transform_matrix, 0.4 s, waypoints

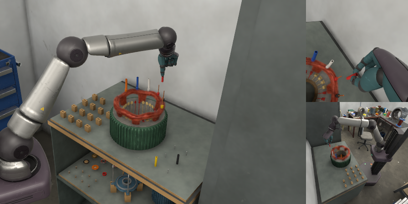R 697 153 302, 2 1 -100, 64 77 2, 0, tips 15 36 124, 16 56 125, 6 45 65, -10 42 58, -22 41 52. Base. Camera 18 -918 951, 43 72 -54, 88 -47 7
matrix: -0.770 0.638 0.017 0.697 0.638 0.770 0.014 0.153 -0.005 0.022 -1.000 0.302; gripper: 0.000; thumb: 0.015 0.036 0.124; index: 0.016 0.056 0.125; middle: 0.006 0.045 0.065; ring: -0.010 0.042 0.058; little: -0.022 0.041 0.052
base: 0.000 0.000 0.000

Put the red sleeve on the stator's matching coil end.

matrix: -0.770 0.638 0.022 0.697 0.638 0.770 0.017 0.160 -0.006 0.027 -1.000 0.292; thumb: 0.016 0.042 0.122; index: 0.017 0.051 0.123; middle: 0.006 0.044 0.065; little: -0.021 0.041 0.052
